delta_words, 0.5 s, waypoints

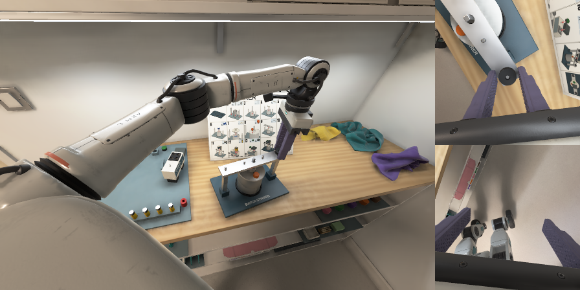R 393 234 6, 0 100 0, 53 0 -85, 128. L 222 350 381, -1 100 0, 6 0 100, 38. Base. Head 33 40. Camera 1363, 0 64 77, 100 0 0

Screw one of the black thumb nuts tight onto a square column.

L right 0 ccw 65 B500500500
